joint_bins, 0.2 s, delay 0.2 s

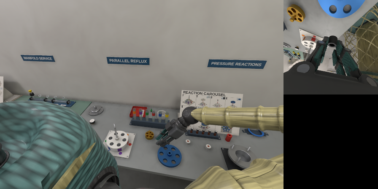R joints 113 60 43 127 -56 -41 -71, 513 -163 165, -20 57 -79, -94 -33 1, 22. Torso joints 747. Base. Camera 24 -238 789, 79 29 -54, 32 -95 -4

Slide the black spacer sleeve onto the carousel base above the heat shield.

127 110 138 126 137 130 131 20 128 128 128 128
